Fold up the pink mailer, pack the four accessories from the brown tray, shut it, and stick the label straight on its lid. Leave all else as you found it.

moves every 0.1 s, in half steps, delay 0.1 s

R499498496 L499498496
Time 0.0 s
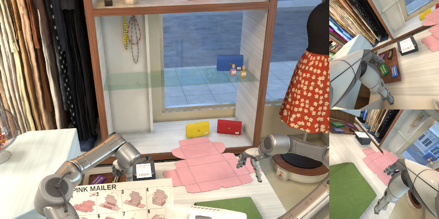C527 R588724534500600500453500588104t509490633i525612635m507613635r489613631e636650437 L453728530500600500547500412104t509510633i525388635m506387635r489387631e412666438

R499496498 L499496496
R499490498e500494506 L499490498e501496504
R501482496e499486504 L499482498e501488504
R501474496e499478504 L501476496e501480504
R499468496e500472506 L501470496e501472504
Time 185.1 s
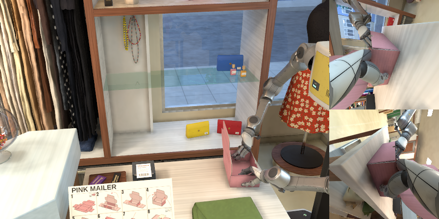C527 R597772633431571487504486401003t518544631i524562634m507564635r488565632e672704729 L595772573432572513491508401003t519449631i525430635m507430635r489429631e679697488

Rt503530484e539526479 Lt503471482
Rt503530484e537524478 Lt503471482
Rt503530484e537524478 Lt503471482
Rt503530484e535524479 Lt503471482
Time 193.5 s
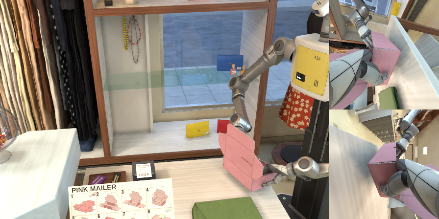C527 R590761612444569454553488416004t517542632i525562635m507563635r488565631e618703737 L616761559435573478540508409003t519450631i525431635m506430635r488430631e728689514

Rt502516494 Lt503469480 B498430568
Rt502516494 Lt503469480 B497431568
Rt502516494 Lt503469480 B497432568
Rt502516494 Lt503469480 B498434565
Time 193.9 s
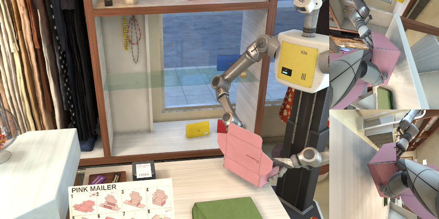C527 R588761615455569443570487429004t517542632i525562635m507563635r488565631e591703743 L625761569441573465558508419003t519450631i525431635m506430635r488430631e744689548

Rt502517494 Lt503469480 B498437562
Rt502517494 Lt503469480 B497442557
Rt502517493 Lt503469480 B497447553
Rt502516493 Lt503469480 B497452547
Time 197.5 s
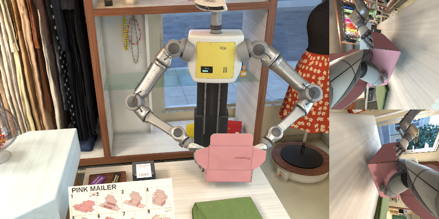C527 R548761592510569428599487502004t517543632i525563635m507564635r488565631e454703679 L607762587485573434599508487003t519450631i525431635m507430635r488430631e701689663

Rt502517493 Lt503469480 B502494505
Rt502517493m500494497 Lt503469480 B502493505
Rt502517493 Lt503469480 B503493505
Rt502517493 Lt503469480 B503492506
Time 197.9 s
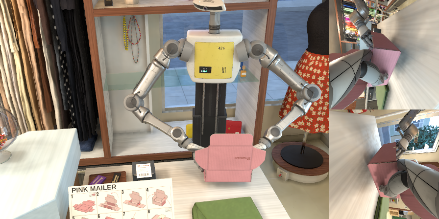C527 R547761591511569428599487504004t517543632i525563635m506564636r488565631e452703677 L606761587486573433599508488003t519450631i525431635m507430635r488430631e699689664

Rt501517493 Lt503469480 B503492507
Rt501517493 Lt503469480 B504491507
Rt501517493 Lt503469480 B504491507
Rt501517493 Lt503469480 B504491507
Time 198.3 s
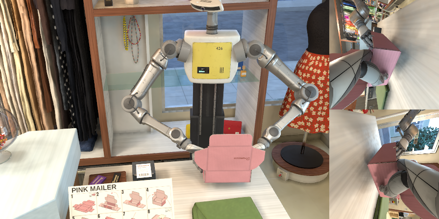C527 R545761589513569429599487506004t517543632i525563635m506564636r488565631e449703673 L605761586487573433599508490003t519450631i525431635m507430635r488430631e697689665

Rt501517493 Lt503469480 B504491507
Rt501517493 Lt503469480 B503490508
Rt501517493 Lt503469480 B503490508
Rt501517493 Lt503468480 B504490508
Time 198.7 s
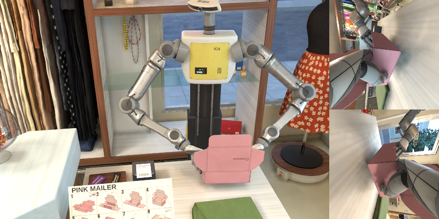C527 R544761587515569429599487508004t517543632i525563635m506564636r488565631e446703669 L603762586489573433599508492003t519450631i525431635m507430635r488430631e694689667

Rt501517493r500498500 Lt503468480 B504490508
Rt501517493 Lt503468479 B504490508
Rt501517493 Lt503469479 B504490507
Rt501517493r500497499 Lt503469479 B504491507
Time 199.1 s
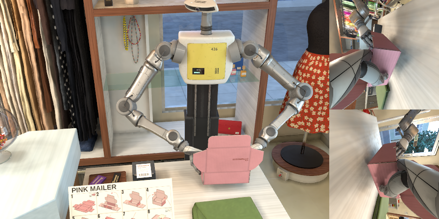C527 R543761585516569429599487510004t517543632i525563635m506564636r488566632e443703665 L602762585491573433600508495003t519450631i525431635m507430635r488430631e690689669

Rt501517493 Lt503469480 B503492507
Rt501517493 Lt503468480 B503492507
Rt501517493 Lt503468480 B503492506
Rt501517493 Lt503468480 B503492506
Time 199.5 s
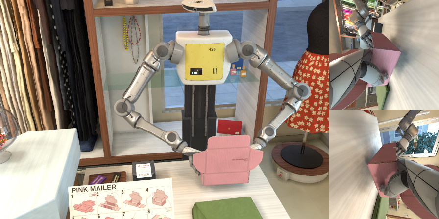C527 R542761584518569430598487513004t517543632i525563635m506564636r488565632e440703661 L601761585492573432600508497003t519450631i525431635m507430635r488430631e687689670

Rt501517493 Lt503468480 B503493505
Rt501517493 Lt503468480 B502494505
Rt501517493 Lt503468480 B502495504
Rt501517493 Lt503468480 B502495503
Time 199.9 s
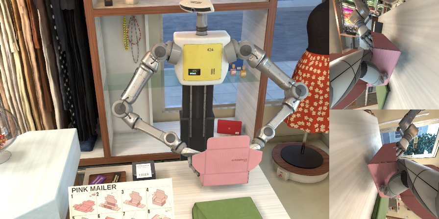C527 R541761582519569430598487514004t517543632i525563635m506564636r488565632e438703658 L600762585493573432600508498003t519450631i525431635m507430635r488430631e685689671

Rt501517493 Lt503468480 B502496503
Rt501517493 Lt503468480 B501497503
Rt501517493 Lt503468480
Rt501517493 Lt503468480 B500499501
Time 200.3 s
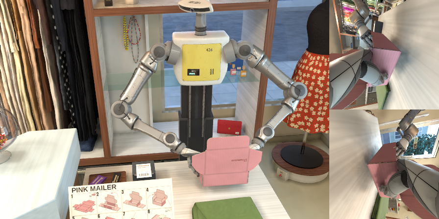C527 R540761582519569430598487515004t517543632i525563635m506564636r488565632e436703656 L599762584494573432600508499003t519450631i525431635m507430635r488430631e684689672

Rt501517493 Lt503468480
Rt501517493 Lt503468480
Rt501517493 Lt503468480
Rt501517493 Lt503468480
Rt501517493 Lt503468480
Rt501517493 Lt503468480
Rt501517493 Lt503468480
Rt501517493 Lt503468480
Rt501517493 Lt503468480
Rt501517493 Lt503468480
R499498503500500500500t501517493 L499498503500500500500t503468480
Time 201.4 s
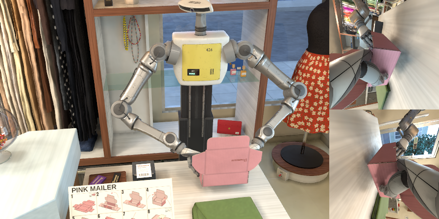C527 R540761582520569430598487515004t517543632i525563635m506564636r488565632e436703656 L599761585494573432600508499003t519450631i525431635m507430635r488430631e683689672

Rt501517493 Lt503468480
Rt501517493 Lt503468480
Rt501517493 Lt503468480
Rt501517493 Lt503468480
Rt501517493 Lt503468480
Rt501517493 Lt503468480
Rt501517493 Lt503468480
Rt501517493 Lt503468480
Rt501517493 Lt503468480
R499498503500500500500t501517493 L499498503500500500500t503468480
Rt501517493 Lt503468480
Rt501517492 Lt503468480
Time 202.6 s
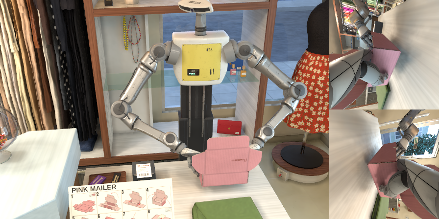C527 R540761582519569430598488515004t517543632i525563635m506564636r488565632e436703655 L599761585493573432600508499003t519450631i525431635m507430635r488430631e684689672

Rt501517492 Lt503468480
Rt501517493 Lt503468480
R499504503t501517493 L499504503t503468480
R499524504499500498500t501517493 L499524503t503468480
R498540507499500496500t501517493 L498540505501498502500t503468480
R498540507t501517493 L498540505t503468480
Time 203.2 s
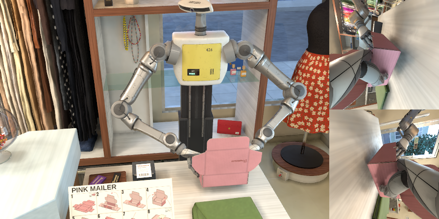C527 R540764582519569430598488515004t517543632i525563635m506564636r488565632e437704656 L599764585493573432600508499003t519450631i525431635m507430635r488430631e682691672

R498532505t501517493 L497532503t503468480
R499524504t501517493 L496522501500498500500t503468480
R501516502t501517493 L499516503t503468480
R499506503t501517493 Lt503468480
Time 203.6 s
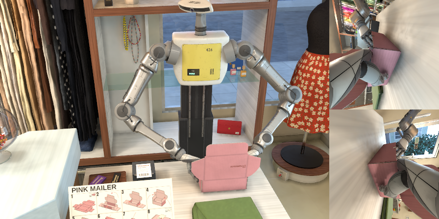C527 R540771583520569430598487515004t517543632i525563635m506564636r488565632e441708661 L599772585493573432600509499003t519450631i525431635m507430635r489430631e678696675

R499502504t501517493 Lt503468480
Rt501517493 Lt503468479
R499502503497500499500t501517493 Lt503468479
Rt501517493 Lt503468480
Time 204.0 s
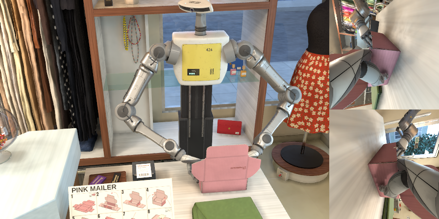C527 R540772582520570431598487515004t517543632i525563635m506564636r488565632e441708660 L599772585493573432600509500003t519450631i525431635m507430635r488430631e678696675

R499498503500500500500t500517493 L499498503t503468480
Rt500517493 Lt503468480
Rt500517493 Lt503468479
Rt500517493 Lt503468479
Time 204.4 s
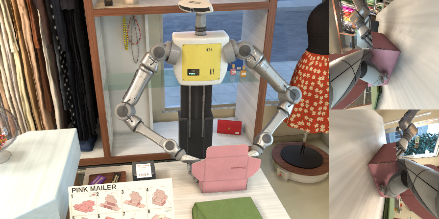C527 R540772583520570432598487514004t517543632i525563635m506564636r488565632e441708659 L599772585493574433600509500003t519450631i525431635m507430635r489430631e678696675

R499498503500500500500t500517493 L499498503500500500500t503468480
Rt500517493 Lt503468480
Rt500517493 Lt503468480
Rt500517493 Lt503468479
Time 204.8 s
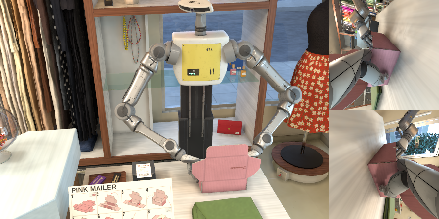C527 R540772583519571432598487514004t517543632i525563635m506564636r488565632e440708659 L599772585493574433600508499003t519450631i525431635m507430635r488430631e678696674

Rt500515494i499492497m500495498 Lt503471482i498517493m499509496
Rt500507498i500496499m500498499r500499500 Lt501486494i499508498m499504499r500502500
Rt500499500i500501500m499500500r500501500 Lt500501500i500500501m501500500r500499500
Rm500501500 Li500499500m500499500
Rr500501500 Lm500499500
Rt500499500i500501500m500501500r500501500 Lt500500499i500499499r500499500
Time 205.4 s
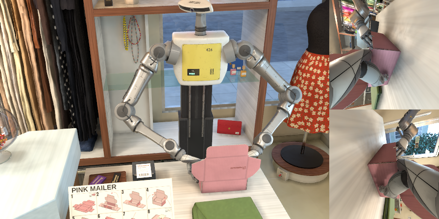C527 R540772583520571432598487514008t517541632i525564635m506565636r488567632e440708659 L599772585493574433600509500007t518452631i525429635m507429636r488428632e678696674

Rt500498500i500502500m500502500r500502500 Lt500501500i500498500m500498500r500498500
Rt499493501i500506500m500506500r500506500 Lt499508501i500494500m500494500r500494500
Rt498488501i500509500m500509499r500508500 Lt496520502i500491500m500492499r500492500
Rt498486501i500511500m500511499r500510500 Lt496523502i500489500m500490499r500490500
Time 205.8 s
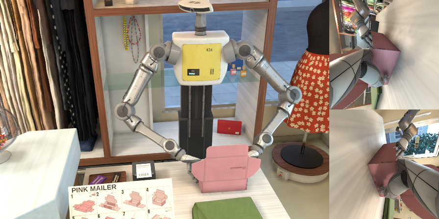C527 R540772583520570432598487514016t516537633i525569635m506569636r488571632e440708659 L599772585493574433600509500016t518457632i525425635m507425636r488424632e678696675

Rt498486501i500512500m500511500r501510499 Lt497520502i500489501m500490500r500490500
Rt498487501i500512500m500511500r501511499 Lt498512501i500492500
Rt498487500i500511500m500510500r500511500 Li500497500m500498500r500497500
Rt498488500i500511500m500511500r500511500 Lr500501500
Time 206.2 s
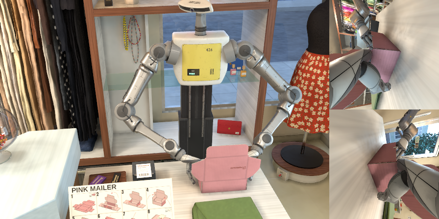C527 R540772583520570432598487514048t513519634i525584635m506584635r489584631e440708659 L599772585493574433600509500051t514480634i525412635m507414635r488413632e678696675

Rt498488500i500511500m500511500r500511500 Lt500501500i500502500m499502500r500502500
Ri500508500m500509500r500508500 Lt500501500i500503500r500502500
Rt499495500r500505500 Li500503500m500502500
Li500503500
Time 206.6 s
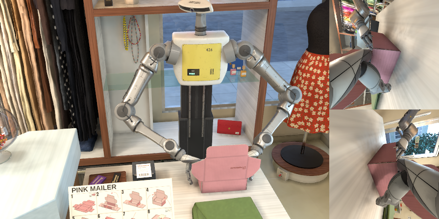C527 R540772583520571432598487514074t511506634i525596635m506596635r489597631e440708659 L599772585493574433600509500050t513482634i525414635m506415635r488415632e678696675

hold
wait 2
R501492497503500501500 L494494502501498502500
R502480493511500502500 L486484503503496508500
R502458495521502505500 L485462505512496504500
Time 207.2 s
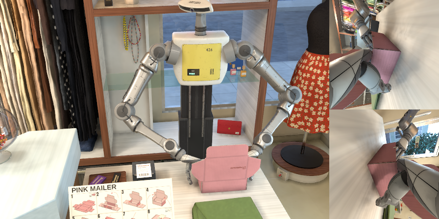C527 R540772582519571432598487514076t511505634i525597635m506597635r489598631e440707658 L599772585493574433600509500049t513482634i525416635m507416635r488415632e678696675

R501434504529504511500 L491436510525496497500
R500422511532506512500 L497422510532494495500
R498422513534508511500 L498422511534492494500
R488438513532514507500 L503438514531486497500
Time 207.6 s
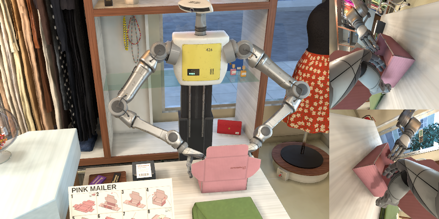C527 R540760583512584446599491509076t511505634i525597635m506597635r489598631e434690639 L596760587496583445599509506049t513482634i525416635m507416635r488415632e685682662

R472458510527522503500 L507458512525480504500
R462474507523526498500 L508474510519474510500
R457482505519528495500 L509486507515470512500
R456486501518530496500 L509494507513470512500
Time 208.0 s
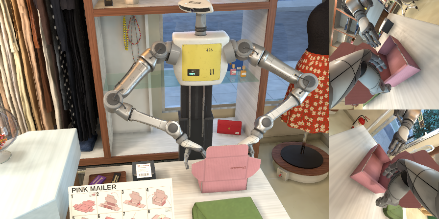C527 R535750585504593464599493492076t511505634i525597635m506597635r489598631e430678632 L598751590500592462597509522049t513482634i525416635m507416635r488415632e689670656

R457490499518530496500 L508496504511470513500
R457490499518530496500 L510496503511470513500
R455490499516532496500 L510496505511470513500
R456490501516532496500 L509494507510470511500
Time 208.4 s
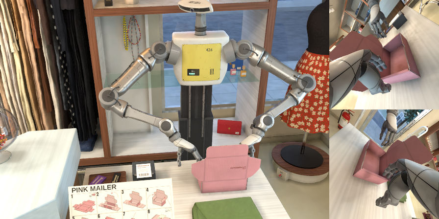C527 R525748585500597477595492469076t511505634i525597635m506597635r489598631e424676637 L600750591498596471588515545049t513482634i525416635m507416635r488415632e690675664

R453490500516530496500 L509494507510470511500
R451490499516530496500 L510494505511468513500
R447490496514532497500 L510496505511470513500
R446492492512534498500 L510496505510470511500
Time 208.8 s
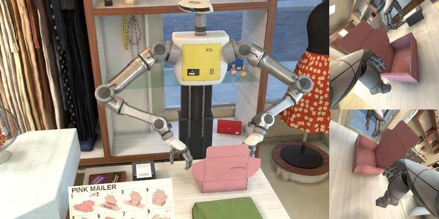C527 R514746585499599489584495446076t511505634i525597635m506597635r489598631e418674643 L602749592494598479573518566049t513482634i525416635m507416635r488415632e689680671

R443494489509534497500 L511496507512470510500
R439496490508534497500 L511494507513470512500
R436496487506534498500 L510494505511470513500
R434496483504534499500 L508496505510470511500
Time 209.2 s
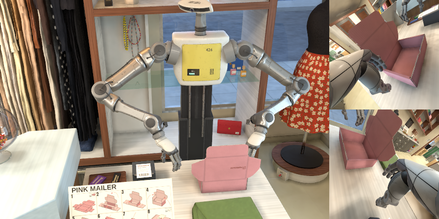C527 R502745583500600498567498426076t511505634i525597635m506597635r489598631e413673650 L605749593489599487554517582049t513482634i525416635m507416635r488415632e688684678

R432498482501534502500 L511496507510470511500
R431500480501536502500e487496524 L511496507510468511500
R429498479500536500500 L511496507510468511500
R429498479498534501500 L513496506513470512500e493514515
